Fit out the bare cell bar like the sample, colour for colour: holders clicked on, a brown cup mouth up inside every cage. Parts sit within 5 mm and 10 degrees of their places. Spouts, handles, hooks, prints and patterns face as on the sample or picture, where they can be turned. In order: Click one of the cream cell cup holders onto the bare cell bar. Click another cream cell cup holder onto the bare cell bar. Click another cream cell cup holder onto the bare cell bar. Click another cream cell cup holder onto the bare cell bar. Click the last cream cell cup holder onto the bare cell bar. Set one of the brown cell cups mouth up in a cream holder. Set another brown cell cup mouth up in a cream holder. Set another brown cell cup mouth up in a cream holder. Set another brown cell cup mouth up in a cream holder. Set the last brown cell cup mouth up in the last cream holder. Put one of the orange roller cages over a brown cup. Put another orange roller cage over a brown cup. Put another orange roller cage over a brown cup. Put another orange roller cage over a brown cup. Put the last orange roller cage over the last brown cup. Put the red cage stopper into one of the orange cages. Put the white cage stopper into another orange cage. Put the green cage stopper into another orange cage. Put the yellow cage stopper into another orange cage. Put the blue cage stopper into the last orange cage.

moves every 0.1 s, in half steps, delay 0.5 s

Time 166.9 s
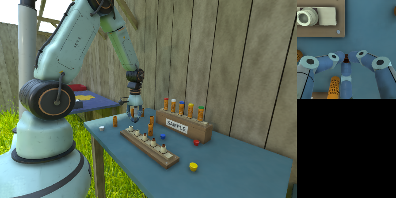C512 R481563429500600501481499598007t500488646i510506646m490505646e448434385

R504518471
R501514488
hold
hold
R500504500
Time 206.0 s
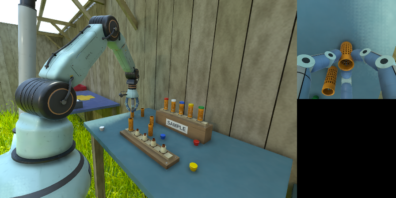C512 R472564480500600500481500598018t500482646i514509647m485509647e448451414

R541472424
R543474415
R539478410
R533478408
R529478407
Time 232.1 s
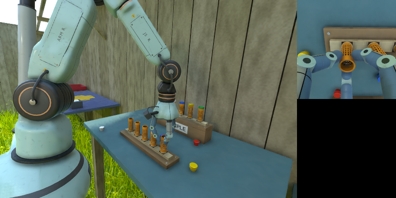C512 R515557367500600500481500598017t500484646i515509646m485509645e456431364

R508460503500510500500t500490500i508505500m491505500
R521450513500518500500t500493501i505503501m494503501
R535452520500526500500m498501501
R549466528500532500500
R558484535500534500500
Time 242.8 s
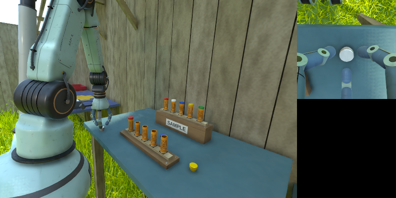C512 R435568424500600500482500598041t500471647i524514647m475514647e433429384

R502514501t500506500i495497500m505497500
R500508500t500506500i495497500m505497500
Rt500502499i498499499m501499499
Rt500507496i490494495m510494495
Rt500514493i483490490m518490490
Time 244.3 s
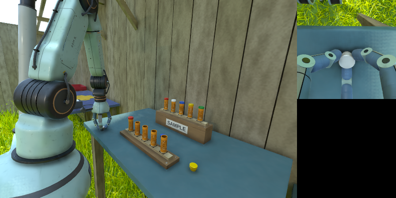C512 R436573425500600500482500598020t500483646i516509646m484510646e434432389

R569444454
R577450455
R582454456
R585460458
R590464462
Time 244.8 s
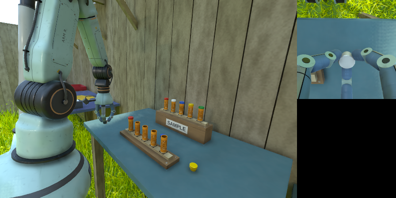C512 R444559418500600501481499598020t500483646i516509646m484510646e432426372

R589472466
R588482471
R575500478i479489487m520486487
R561518485
R539530491
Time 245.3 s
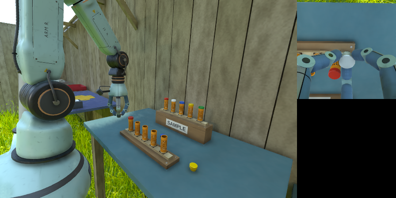C512 R465546406499600501481499598020t500483646i516509646m484510646e426424357

R518532496
R506520499
hold
R500500500
hold
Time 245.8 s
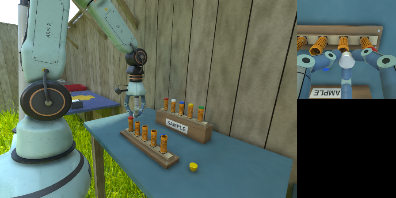C512 R484544400499600501481499598020t500482646i515509646m483509646e431424363

Ri480489488
R500504500
R500508500
R500510500
R500510500
R500510500
R498512499
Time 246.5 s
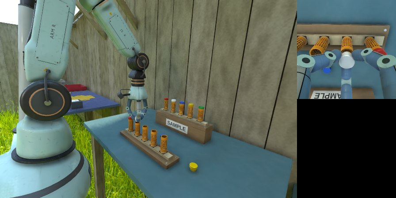C512 R487548400500600500481500598020t500482646i515509646m483509646e435425366

R498516499
R499516502
R499516502
R500516500
R500516500
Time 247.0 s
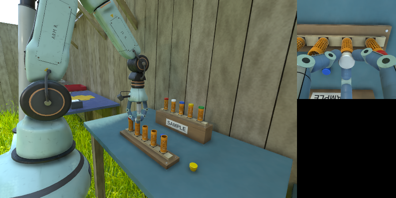C512 R487551400500600500481500598020t500482646i515509646m483509646e437426367

Ri480488488m521488488
hold
hold
R500508500t500508496i489494495m511494495
R500502500t500499500i499500500m500499500
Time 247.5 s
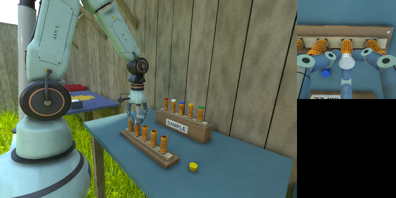C512 R487553400501600500481500598020t500483646i515509645m483509646e438426368

R500502500t500498500i502501500m498501500
R500498500t500496500i503502500m497502500
R502478504t500491500i507504500m493504500
R506454512t500491500i508504500m493504500
R510442530t500494500i505503500m496502500
R519444549
R530458571i501500501
R537476589m500500501
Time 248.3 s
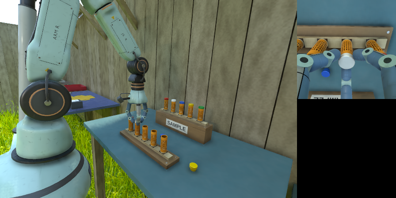C512 R487552400500600500481500598026t500480646i517511646m481511646e438426367

R540494598
R538506600
R538514600
R541520600
R540526598
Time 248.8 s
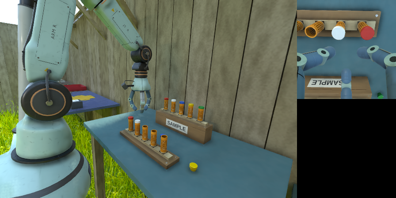C512 R491539410500600500481500598040t500471646i524514646m475514646e436426367

R538528597
R538530597
R539532596
R539536596
R537540594
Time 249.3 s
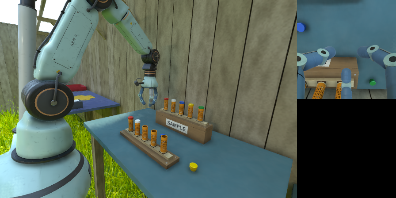C512 R501540438500600499481501598041t500471646i525514647m475514647e450434384

R536544593
R535548590
R534554582
R529558568
R520554544
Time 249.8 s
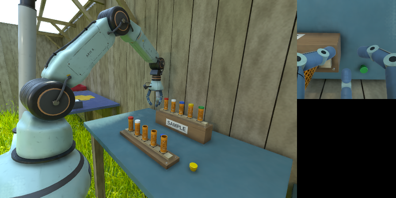C512 R512548465499600499481501598041t500471646i525514647m475514647e463451404

R511544523
R504524508
R502508501
hold
hold
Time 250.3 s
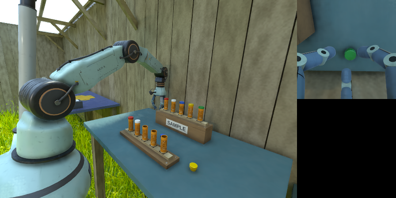C512 R521562488499600499481501598041t500471646i525514647m475514647e471477421

R502512501t500504501i495497500m505497500
R503524500
R503524500t500505500i495497500m505497500
R500516500t500506500i495497500m506497500
R500508500t500506500i495497500m505497500
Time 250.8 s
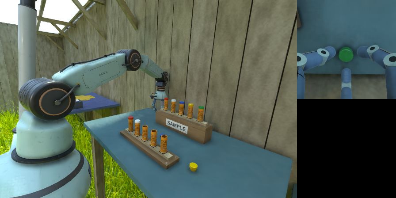C512 R522568491500600500481500598041t500471646i525514647m475514647e472484424

Rt500505500i495497500m506497500
Rt500501499i499499499m502499499
Rt500507497i491495495m510495495
Rt500514494i483490490m517490490
Rt500518491i478488486m522487486
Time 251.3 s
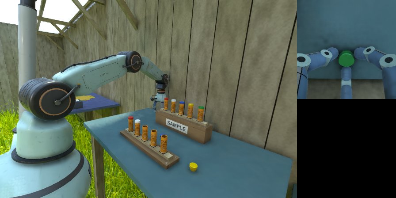C512 R523572491500600500481500598029t500477647i519511647m481511647e473486424

Ri479488487
hold
R500496500i480488488
R498474496
R494450488
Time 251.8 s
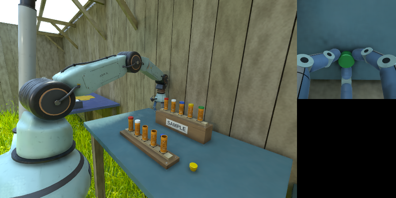C512 R523572491500600500481500598022t500481647i516509646m484509647e473486424

R481434469
R469428450
R461432432
R456448418
R457460409
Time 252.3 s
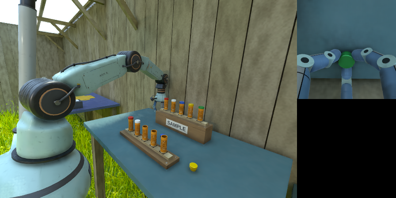C512 R523570491500600500481500598020t500481646i516509646m484509646e473484424

R458468405
R460476402
R466484398
R471488394
R476492393
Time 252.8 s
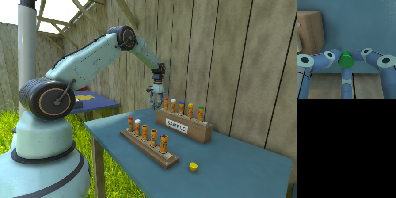C512 R514553476500600501481499598020t500481646i516509646m484509646e465459411

R482494393
R488494392
R493494391
R499496393
R506496393
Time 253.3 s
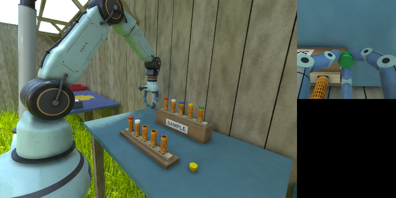C512 R504547448500600501481499598020t500481646i516509646m484509646e455439392

R513496391
R518498391
R522498395
R528500397497500500500
R534502396i480489489m521486487
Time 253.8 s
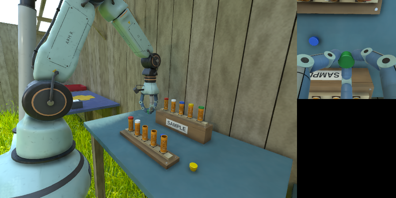C512 R501546418500600501481499598020t500481646i516509646m484509646e447430376

R536506400
R536508410
R531512434
R522516457
R511510478
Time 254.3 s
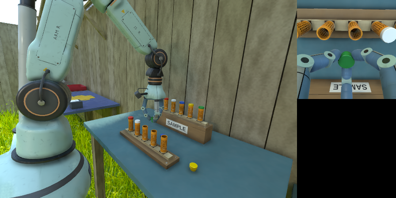C512 R506545389500600501481499598020t500481646i516509646m484509646e443427367

hold
hold
R502500501
hold
R502504501
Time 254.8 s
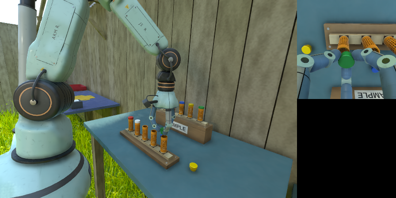C512 R514548368500600500481500598020t500481646i515509646m484509646e449429364

R500506503
R500508503
R500510500
R498512499
R498512499
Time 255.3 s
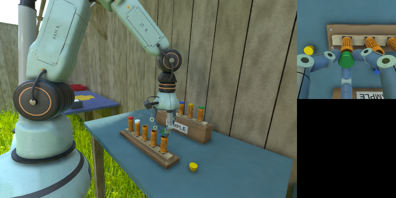C512 R515548367500600500481500598020t500481646i515509646m484509646e450429364

R500514500
R500516500
R500518500
R500518500
hold
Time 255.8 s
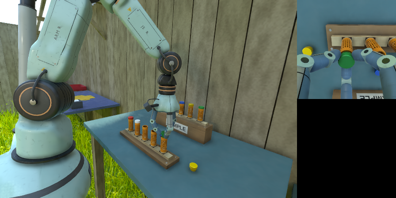C512 R515551367500600500481500598020t500482646i515509646m484509646e451429364

Ri480488488m521488487
hold
hold
R500508500t500508497i489494495m511493495
R500502500t500500501i500500501m500500501
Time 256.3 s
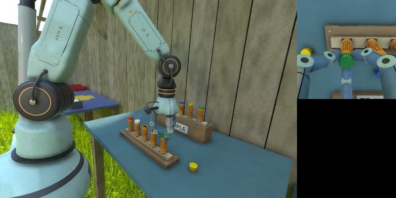C512 R515553367501600500481500598020t500482646i515509646m484509646e453430364

R500502500t500498500i502501500m498501500
R500498500t500496500i503502500m497502500
R504482498t500492499i507504499m493504499
R509464494t500492500i507504500m492504500
R518462489t500495500m495503500
R531470481
R546486471
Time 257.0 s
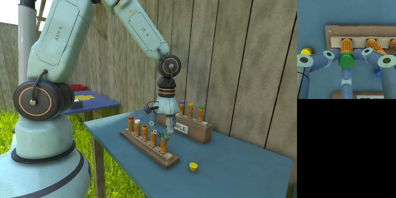C512 R515552367500600500481500598024t500479646i517510646m483510647e452430364

R556504464
R563522462
R563536462500500500500
R555546466
R542554474
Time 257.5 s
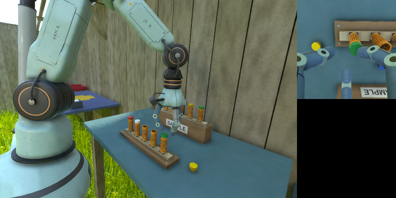C512 R520544364500600500481500598040t500472646i524514646m476514646e451429363

R529564481
R518568489
R510558493
R504542498
R500522500
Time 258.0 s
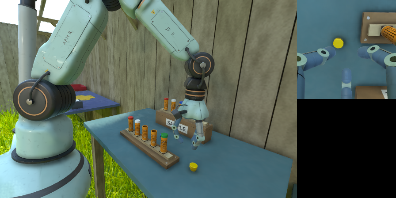C512 R536553354500600500481500598040t500472646i524515646m476514646e467436360

hold
hold
hold
R499512502t500504500i497498500m504498500
R499524502
